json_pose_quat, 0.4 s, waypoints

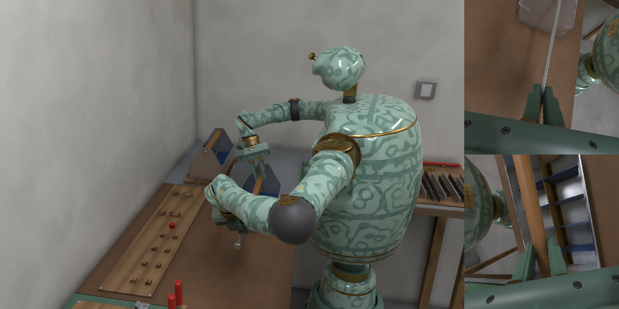R 361 -108 122, -37 23 -90, 93 16 -34, 20. L 298 257 122, -7 -57 -82, -96 -17 20, 7. Base. Camera -59 1295 786, 33 -87 -37, -93 -36 1
{"right": {"position": [0.361, -0.108, 0.122], "rotation": [0.220, -0.648, -0.728, 0.040], "gripper": 0.020}, "left": {"position": [0.298, 0.257, 0.122], "rotation": [0.260, 0.747, -0.592, 0.156], "gripper": 0.007}, "base": [0.000, 0.000, 0.000]}

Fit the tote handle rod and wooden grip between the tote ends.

{"right": {"gripper": 0.000}, "left": {"position": [0.315, 0.156, 0.122], "rotation": [0.260, 0.747, -0.591, 0.157], "gripper": 0.000}}
